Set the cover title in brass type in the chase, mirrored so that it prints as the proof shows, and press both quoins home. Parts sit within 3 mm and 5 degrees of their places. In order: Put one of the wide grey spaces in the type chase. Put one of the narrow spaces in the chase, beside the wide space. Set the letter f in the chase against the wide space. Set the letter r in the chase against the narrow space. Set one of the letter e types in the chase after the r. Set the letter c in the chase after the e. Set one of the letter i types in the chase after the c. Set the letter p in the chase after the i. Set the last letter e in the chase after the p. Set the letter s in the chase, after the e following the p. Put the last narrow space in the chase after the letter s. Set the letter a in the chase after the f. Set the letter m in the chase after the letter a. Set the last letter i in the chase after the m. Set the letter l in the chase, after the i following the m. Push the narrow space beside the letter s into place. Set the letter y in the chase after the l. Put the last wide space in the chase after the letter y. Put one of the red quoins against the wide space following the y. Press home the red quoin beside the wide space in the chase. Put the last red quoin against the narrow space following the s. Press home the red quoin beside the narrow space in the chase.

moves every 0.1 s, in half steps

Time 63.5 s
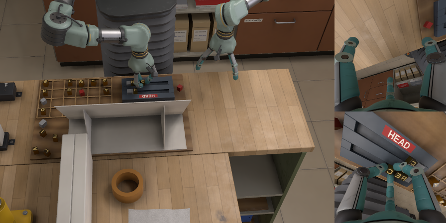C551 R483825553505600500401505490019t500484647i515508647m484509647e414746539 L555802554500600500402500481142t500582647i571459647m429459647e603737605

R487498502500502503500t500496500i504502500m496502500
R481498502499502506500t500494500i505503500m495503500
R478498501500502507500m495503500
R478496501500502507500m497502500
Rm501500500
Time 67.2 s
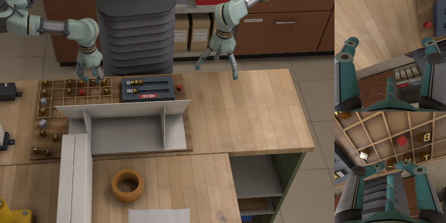C551 R435823555500600500429500570030t500477647i520512647m480512646e366747555 L555802554500600500402500481142t500582647i571459647m429459647e603737605

hold
R500510503
R500524503
R500534503
R500532503
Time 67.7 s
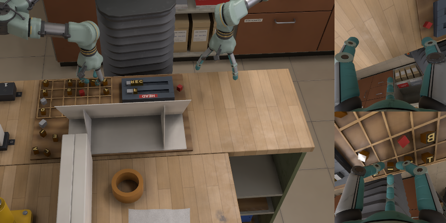C551 R435827555500600500429500570030t500477647i520512647m480512646e366750555 L555802554500600500402500481142t500582647i571459647m429459647e603737605

R500520503
R500508503498502501500
hold
hold
R498498501500500500500
hold
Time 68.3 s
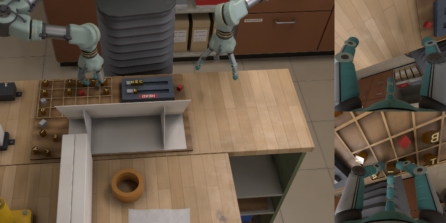C551 R435829555500600500429500571030t500477647i520512647m480512646e367751555 L555802554500600500402500481142t500582647i571459647m429459647e603737605

hold
R500498503
Rt500505500i495497499m504497500
R500498503
Rt500505500i495497500m504497500
Rt500505500i496498500m504498500
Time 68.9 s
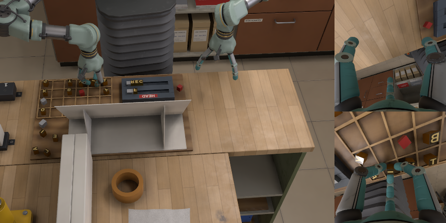C551 R435829555500600500429500571021t500482647i516509646m484509646e367751555 L555802554500600500402500481142t500582647i571459647m429459647e603737605

Rt500505500i496498500m504498500
Rt500500499i500500499m504498500
Rt500502499i498498499m502499499
Rt500506498i493496497m505497497
R498486501t500505499i494497498m503498498
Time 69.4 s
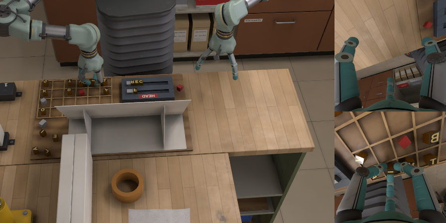C551 R435829555500600500429500571018t500483647i515509647m486508647e367751555 L555802554500600500402500481142t500582647i571459647m429459647e603737605

R500464503t500504498i495497498
R511444502500508500500e508462494
R531432501500522500500i496496498
R563442500500542500500m504498498
R594462499500562500500
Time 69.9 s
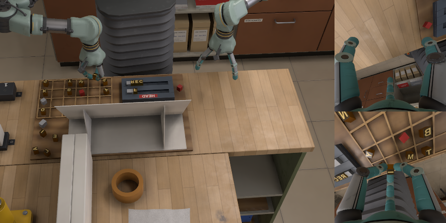C551 R437820555500600500434500575017t500484647i515509647m486508647e370745552 L555802554500600500402500481142t500582647i571459647m429459647e603736605

R617482499500576500500
R628494496500584500500
R629496498499588498500t500504498i495496497
R630498499499588498500t500505498i494496497m504497498
R627496499499588498500
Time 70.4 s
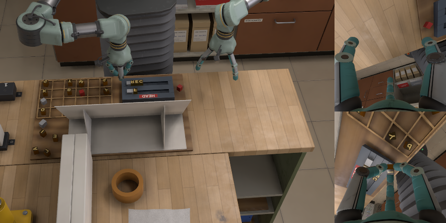C551 R462817554500600500485500599017t500484646i515509647m486508646e396751542 L555802554500600500402500481142t500582647i571459647m429459647e603736605

R624498499499586498500
R607502499500574500500m505497498
R583510500500558500500
R551512501500538500500
Rt500504499i496496498m503498498
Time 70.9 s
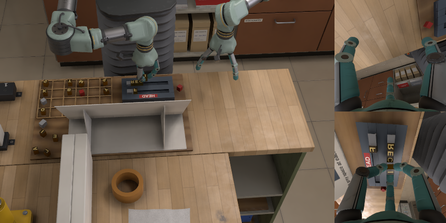C551 R485818553499600500538500593016t500484647i514509647m486508646e418757539 L555802554500600500402500481142t500582647i571459647m429459647e603736605

hold
hold
R498496501499500498500
hold
R498498501
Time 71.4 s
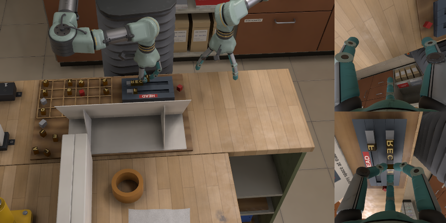C551 R487819553500600500543500590017t500484647i515509647m486508646e419758539 L555802554500600500402500481142t500582647i571459647m429459647e603736605

R498506501500500503500
R497514500498502507500
R498520501
R498520501
R497516502
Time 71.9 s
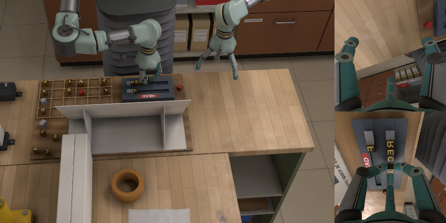C551 R487822553497600499544503590017t500484647i515509647m486508646e420759539 L555802554500600500402500481142t500582647i571459647m429459647e603736605

R497514502
R497512502
R497512502
R498508501
hold
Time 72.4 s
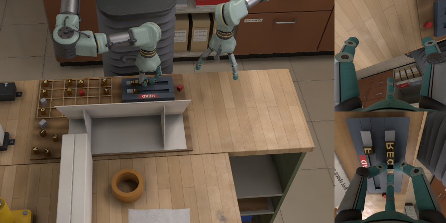C551 R487825553496600499544503590017t500484647i515509647m486508646e420761540 L555802554500600500402500481142t500582647i571459647m429459647e603736605

hold
hold
R497498502t500503498i497497498m502499499
Rt500501500i499499500m501500500
R496498501t500499500i501500500m499500500
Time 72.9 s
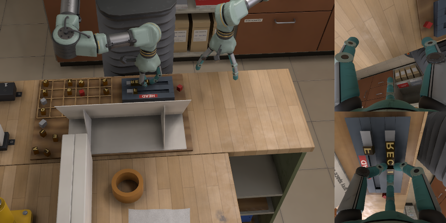C551 R487825553497600499544503590018t500483647i515509647m486508646e420761540 L555802554500600500402500481142t500582647i571459647m429459647e603736605

R493498500t500498500i502501500m498501500
R487498500500500497500t500497500i503502500m497502500
R481498502502498496500t500496500i504502500m496502500
R478496501501498494500t500495500i505503500m496502500
R477496500501498494500
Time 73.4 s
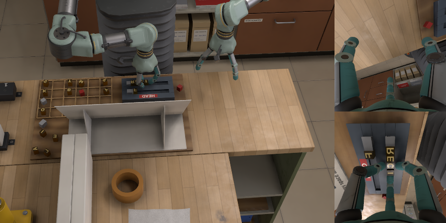C551 R484825553499600499543501590028t500478647i520512647m481511646e417762540 L555802554500600500402500481142t500582647i571459647m429459647e603736605

R483496500i501501500
Rm499501500
Ri499499500
hold
Rm501500500
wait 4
R497498502
hold
Rm502499500
Rm502499499
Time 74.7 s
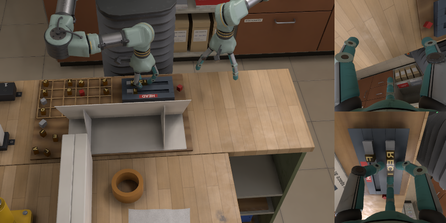C551 R483825553500600499543501590031t500477647i520511647m479512647e414762540 L555802554500600500402500481142t500582647i571459647m429459647e603736605

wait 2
R504498502
R510496503
R512486503
R507476502500498500500
R490466503500492500500m500500501
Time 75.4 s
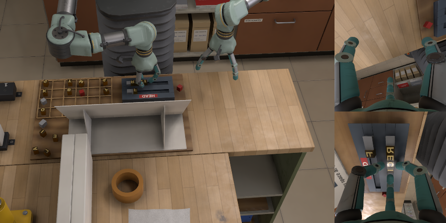C551 R485823553500600499542501591030t500477647i520511647m481511646e416761540 L555802554500600500402500481142t500582647i571459647m429459647e603736605

R468462504500482500500
R430470508500462500500
R398482512500444500500
R374494513500430500500
R368500515502426499500
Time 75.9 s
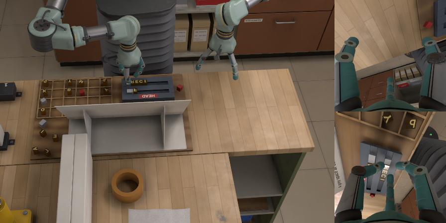C551 R468819554500600499510501600030t500477647i520511647m480511647e402755541 L555802554500600500402500481142t500582647i571459647m429459647e603736605

R368502515500426500500
R375504514501430502500
R401512512501442502500
R430520510501460502500
R462518506500478500500
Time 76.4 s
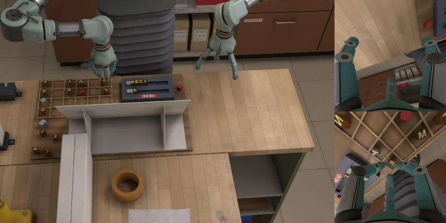C551 R446822557500600500467500595030t500477647i520511647m480511647e378751548 L555802555500600500402500481142t500582647i571459647m429459647e603736605

hold
hold
hold
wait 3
R501498502
hold
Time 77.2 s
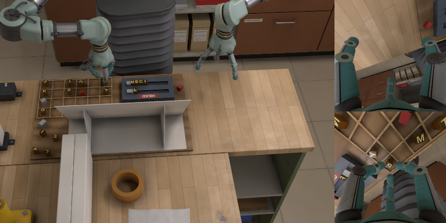C551 R445823557500600500465500594030t500477647i520511647m480511647e376751549 L555802554500600500402500481142t500582647i571459647m429459647e603736605

hold
hold
hold
R500510503500496500500
R500522503
R498532501500496500500
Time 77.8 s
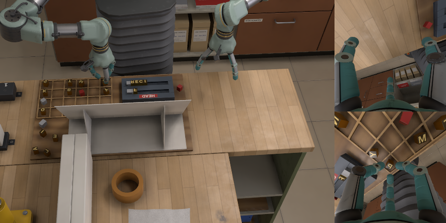C551 R445824557500600500464500593030t500477647i520511647m480511647e377752549 L555802554500600500402500481142t500582647i571459647m429459647e603736605

R498532501
R498520501500498500500
hold
hold
hold
Rt500506500i496498500m505497500
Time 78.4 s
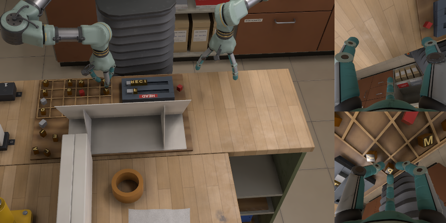C551 R445829557500600500463500593030t500477647i520511647m480511647e377755549 L555802554500600500402500481142t500582647i571459647m429459647e603736605

hold
Rt500506500i495497500m505497500
Rt500506500i495497500m506497500
Rt500506500i495497500
Rt500503498i497498498m504498498
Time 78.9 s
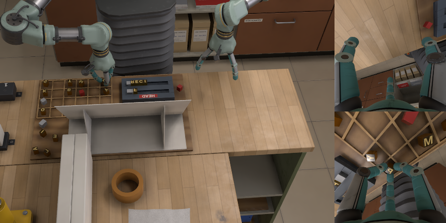C551 R445828556500600500463500593017t500484648i515509648m486508648e377755549 L555802554500600500402500481142t500582647i571459647m429459647e603736605

R500500503t500505496i494496496m507496495
hold
R500494503t500505498i494497497
R498474501m506496497
R504450502500496500500
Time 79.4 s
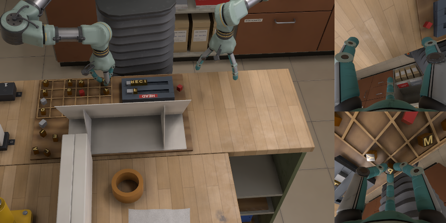C551 R445828557500600500463500593016t500484647i515508647m486508647e377755549 L555802554500600500402500481142t500582647i571459647m429459647e603736605

R527434499500478500500
R556434498500454500500
R592454496500426500500e598448461
R616474495500406500500
R631490494498396501500
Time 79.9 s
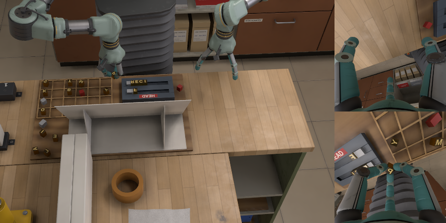C551 R458818556500600500433500574016t500484647i515508647m486508647e390745543 L555802554500600500402500481142t500582647i571459647m429459647e603737605

R635494493500392500500
R634496494500392500500
R626498495499396498500
R602504496499414498500
R573512497499436498500
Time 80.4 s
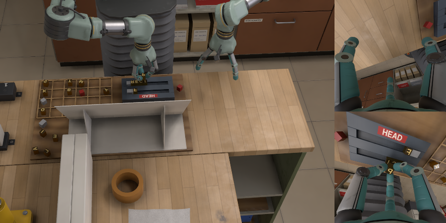C551 R486817554499600500400499508016t500484647i515508647m486508647e420740539 L555802554500600500402500481142t500582647i571459647m429459647e603737606

R540510500499464498500
hold
hold
R498498501
hold
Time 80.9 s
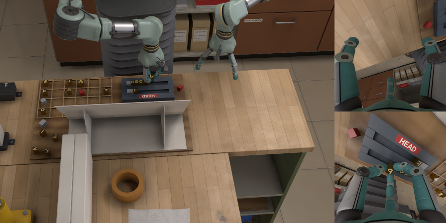C551 R491819554500600500400500492016t500484647i515508647m486508647e425740540 L555802554500600500402500481142t500582647i571459647m429459647e603737605

hold
R497506502
R497516502499502498500
R495522504
R496522501499502498500
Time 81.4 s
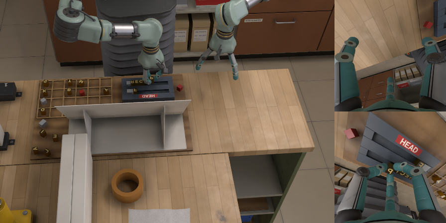C551 R491822554501600499400500493016t500484647i515508647m486508647e425742539 L555802554500600500402500481142t500582647i571459647m429459647e603737606

R497518502
R498514501
R497512502
R497510502i493498497m506497498
R497506502
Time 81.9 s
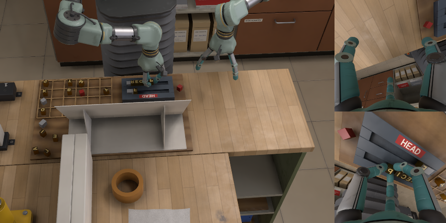C551 R491825554501600499400501493016t500485647i514509647m486508647e425744539 L555802554500600500402500481142t500582647i571459647m429459647e603737606

hold
hold
Rt500503499i495498498m505497498
R496500501t500501499i498499499m502499499
Rt500499500i501500500m499500500
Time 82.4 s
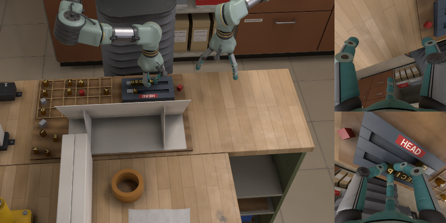C551 R491825554501600499400501493017t500484647i515509647m486508647e425745539 L555802554500600500402500481142t500582647i571459647m429459647e603737606

R493500500t500498500i502501500m498501500
R488498501t500497500i503502500m497502500
R483498500501498502500t500496500i503503500m496503501
R479496498t500495500i505503500m493505501
R479496498i502501500m494505500
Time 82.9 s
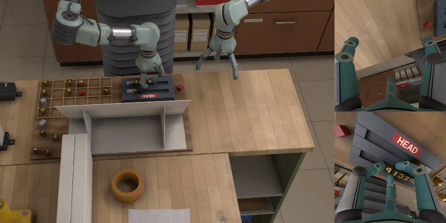C551 R488825553500600499400500492029t500478647i519512647m481511647e423745539 L555802554500600500402500481142t500582647i571459647m429459647e603737606

R483498500501498502500i501500500
R491498502m499501500
Rm501499500
Rt500501499
hold
hold
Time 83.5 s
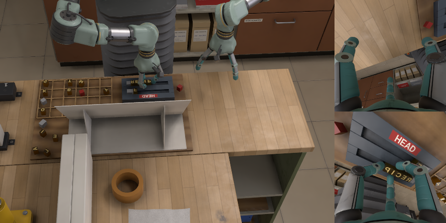C551 R487825553499600500400499491031t500476647i520512647m479512647e422744539 L555802554500600500402500481142t500582647i571459647m429459647e603737606

hold
hold
R496498501
hold
Rt500502499
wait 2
R502496503
R510494503
R511486504
R507476502t500501500
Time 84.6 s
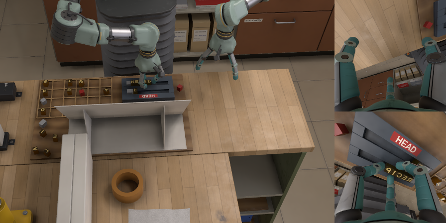C551 R488825553499600500400499492030t500478646i520512647m480512647e423744539 L555802554500600500402500481142t500582647i571459647m429459647e603737606

R484466499500498497500t500499501
R459460496499496496500
R422466484497492490500
R393476475496484485500
R375486467496478481500
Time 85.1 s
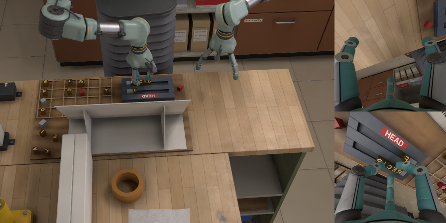C551 R479819551504600499401504487031t500477647i520512647m480512647e410740540 L555802554500600500402500481142t500582647i571459647m429459647e603737605

R367492463494476479500
R364496463493476478500
R364498463492474476500
R365498464490474477500
R364498463490474477500
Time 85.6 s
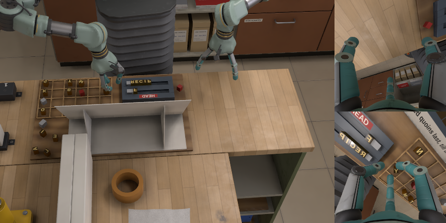C551 R451818542521598496407519469031t500477647i520512647m480512647e371742552 L555802554500600500402500481142t500582647i571459647m429459647e603737606

R366498459487474480500
R369498453486470481500
R373498445482466486500
R379498436478460491500
R388498424474452499500
